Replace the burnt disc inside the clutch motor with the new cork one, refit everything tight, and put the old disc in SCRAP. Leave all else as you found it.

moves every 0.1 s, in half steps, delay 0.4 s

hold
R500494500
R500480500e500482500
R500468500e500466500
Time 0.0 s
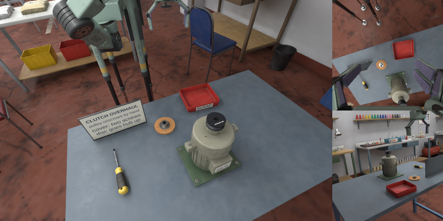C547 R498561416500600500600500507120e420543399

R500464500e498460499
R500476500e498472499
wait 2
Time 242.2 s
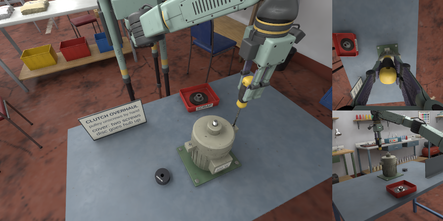C547 R549573335500600500535500406031e482548383

R500500500500420500500
R500508500500452500500
R501514502500480500500
R500512500
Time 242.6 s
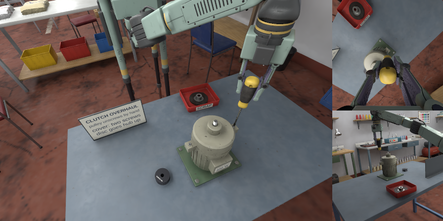C547 R550573335500600500592500461031e483549383

hold
hold
R500508500500534500500
R500508500500570500500
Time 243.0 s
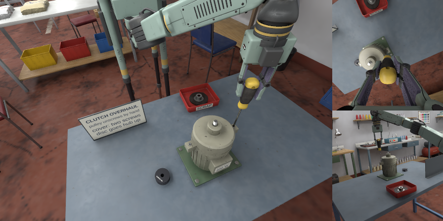C547 R550574335500600500599500490031e482550382

R499508498500596500500
R499508496503610500500
R497508497503616500500
R499508498500620500500
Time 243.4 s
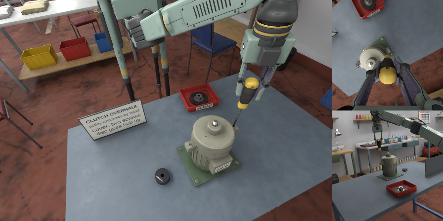C547 R549574335501600499597499475031e482550382

R498508501500618500500
R497508500502618499500
R497508500502620499500
R498508501503618500500
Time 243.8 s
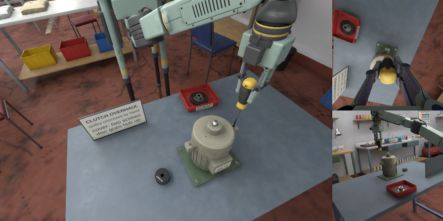C547 R549574335500600500552500415031e481549382

R500508500501620502500
R501508502501618502500
R500508503500618500500
R500508503500618500500
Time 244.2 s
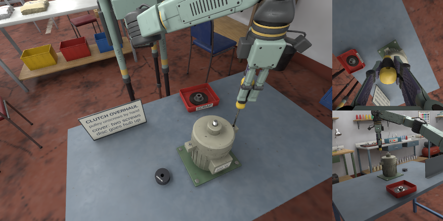C547 R548574335501600500472500404031e479548383

R501506502502618499500
R503506500503620500500
R503506500500620500500
R504506502500618500500
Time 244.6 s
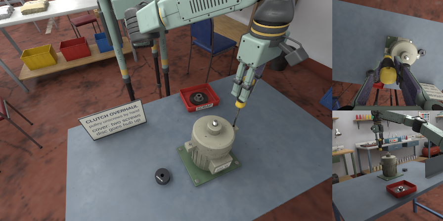C547 R548574336500600499410500456031e479546384

R503506500500618500500e498500501
R503506500502614499500
R502506499502592499500
R502506499502564499500
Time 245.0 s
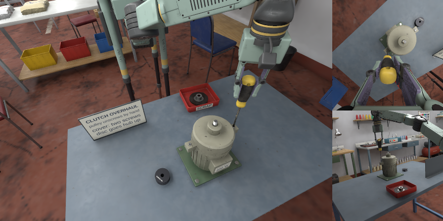C547 R548574336500600499407500537031e479544385

R500500500500492500500
hold
R500500500500486500500
hold
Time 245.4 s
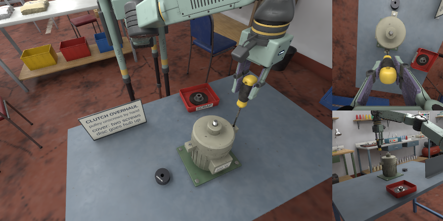C547 R549574336500600500450501587031e478543385

hold
R500488500
R500472500501500502500
R494450502501498502500
R484436508500494500500
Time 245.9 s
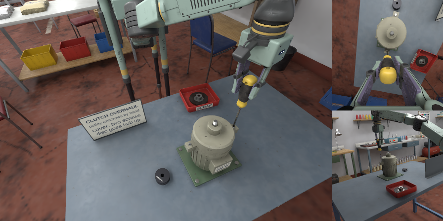C547 R549574336500600500443501582031e478543385

R460446518500486500500
R432464525500478500500
R408494530500470500500
R389514532500464500500
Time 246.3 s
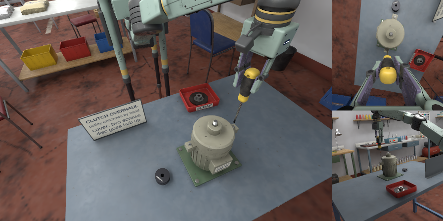C547 R548567337500600500442500582031e482541387

R378528531503460500500
R376534525504458502500
R376540517503458500500e374532511
R377542511503460500500e382542515
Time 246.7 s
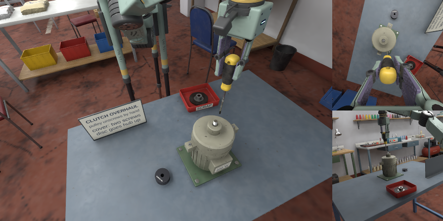C547 R533562342500600499429501570031e467536388

R373548507503458500500
R378550503501458502500
R379550499501460502500
R378552497501460502500
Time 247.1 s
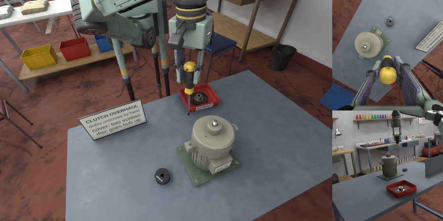C547 R508569347500600499411501546031e438539390

R381554495501462502500e416536546
R381556492500460500500e423530554
R382556489500460500500e431526555
R382558486500460500500e438524557
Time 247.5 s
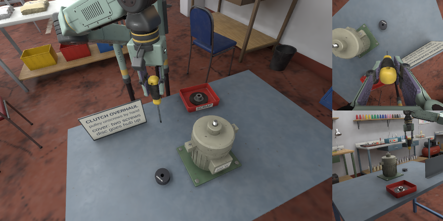C547 R482579347500600500402500519031e416549396

R382558486501462502500e445526553
R388558487501464502500e455516553
R395562486500466500500e463516546
R413562486498470501500e468530534
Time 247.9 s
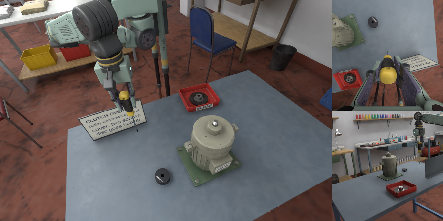C547 R458591345500600500400500490031e399556406

R445558491498480501500e477536519
R476548496
R494534499
R500524500
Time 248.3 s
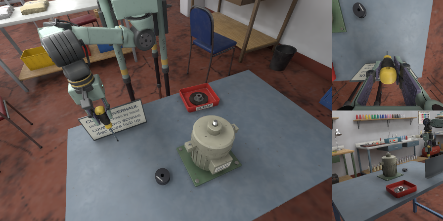C547 R435604343501600501406501466031e389560417

R500514500
hold
hold
R500500500
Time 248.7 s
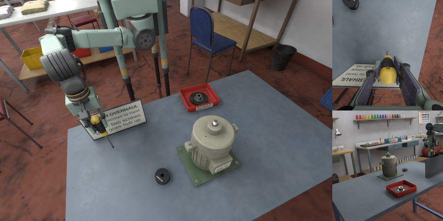C547 R430613342500600500408500460031e386566419

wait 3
R500500500500500500508
hold
R504500492
R511502475
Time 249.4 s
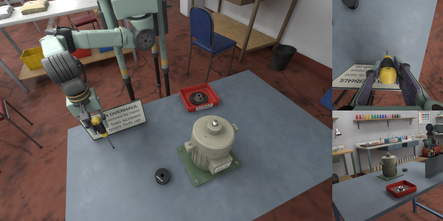C547 R430614342500600500408500460031e386567420

R521506456
R527512441
R532524429
R534536422
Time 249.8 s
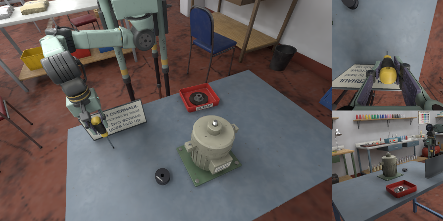C547 R430614341500600500408500460031e386567419

R536548421
R533562423
R529568432
R525572440
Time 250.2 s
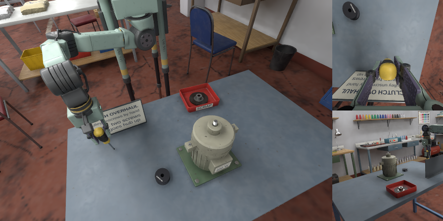C547 R435615330500600501408501460031e393568409

R522576451
R518578462
R512572474
R509564482
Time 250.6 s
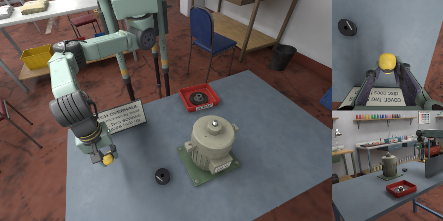C547 R442627315500600501408500460031e403573396

R504550489
R503540495
R500526497
R500512500
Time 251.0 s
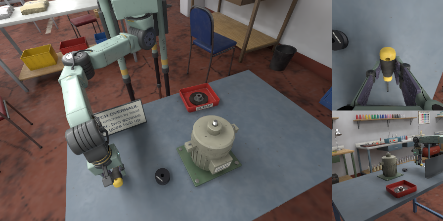C547 R445643307500600501408500460031e410581389

hold
hold
R500502500501498502517
R500500500
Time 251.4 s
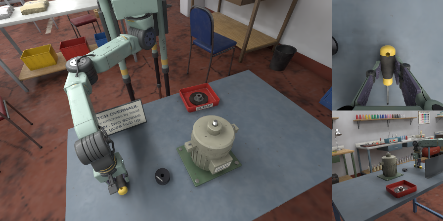C547 R446651305500600500408500460031e411586388

R500498500500500500500
hold
hold
hold
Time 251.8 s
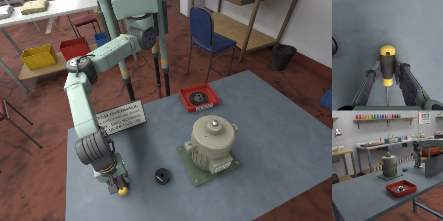C547 R446651305500600500408500460033e411586388

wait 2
R500488500
R500474500
R508458501500496500500
R523452502500492500508
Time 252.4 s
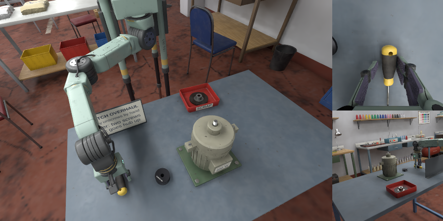C547 R446651305500600500408500460048e411586388

R555458504500480500500
R584472508500466500516
R611484512500456500500
R620490512500452500510
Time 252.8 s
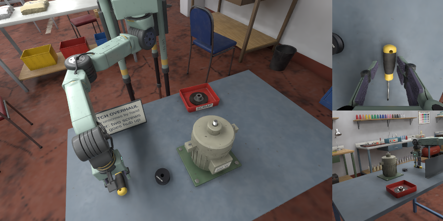C547 R447645305500600500409500458048e411583388

R615494511502456499500
R599496509502462499505
R570498506500472500500
R541500505500484500500
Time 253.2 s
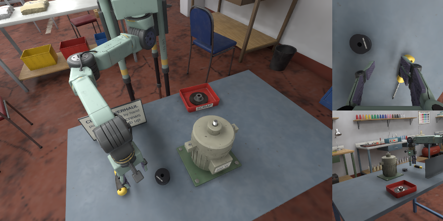C547 R465640307500600500422500437065e417580385

R520500502
R507500499500498500500
R500500500
hold
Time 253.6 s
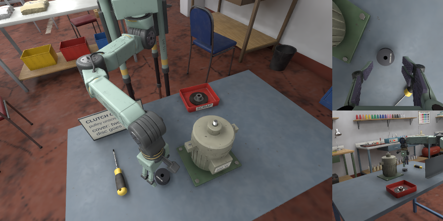C547 R483639308499600500440500420073e427579380

R498502501500500500497
R500508500
R498520501500500497500
R498540501499500498497
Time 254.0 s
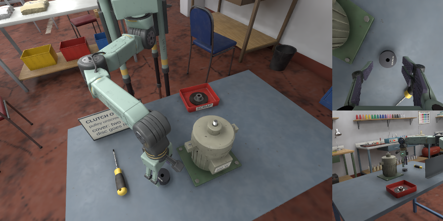C547 R485639309499600500442500419073e429579379

R497554500
R500552500
R500542500
R500520500
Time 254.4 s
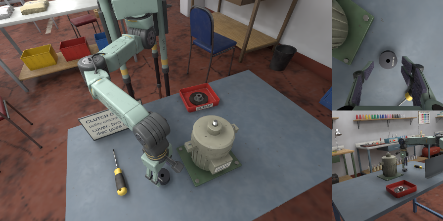C547 R485642309501600500442500419069e428580379

hold
R500500500
R500500500500500500478
hold
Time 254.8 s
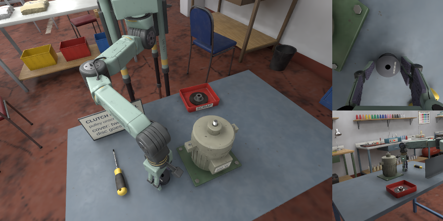C547 R485651309500600500442500419067e428585379

hold
hold
hold
hold
hold
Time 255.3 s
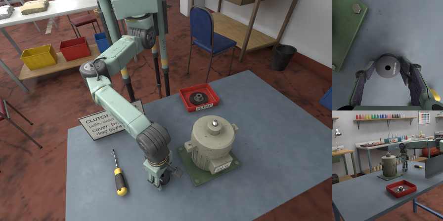C547 R485651309500600500442500419060e428585379

hold
R500488500
R502472499
R509444495500488500500
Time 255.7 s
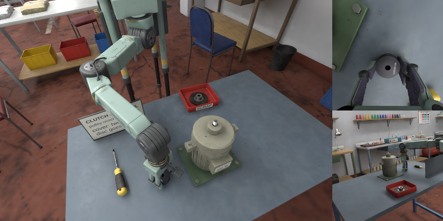C547 R485651309500600500442500419054e428585379

R524422491500470500500
R547406482500438500500
R569402474500410500500
R579402473500396500500
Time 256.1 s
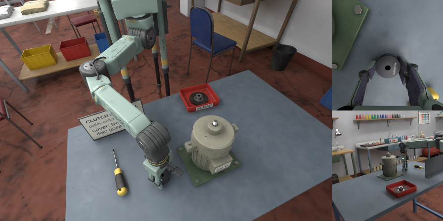C547 R485649309500600500442500419054e428584379

R577406477498394501500
R574408486498392501500
R572410492499390498500
R568414501499390498500
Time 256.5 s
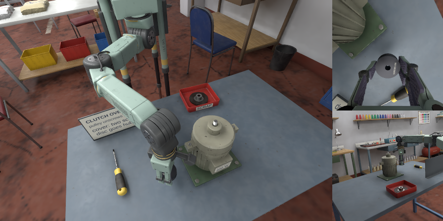C547 R494632305501600500478500402054e438576376

R563418510498390501500
R559422521498390501500
R552426532500394500500
R547430547500390500500
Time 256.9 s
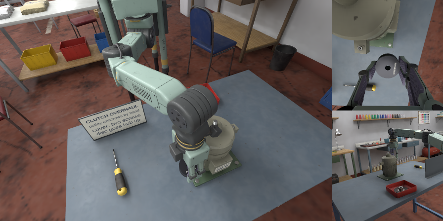C547 R509613302500600501553500415054e458568374

R540438560500392500500
R531448575500398500500
R522460583502408499500
R512482574502428499500
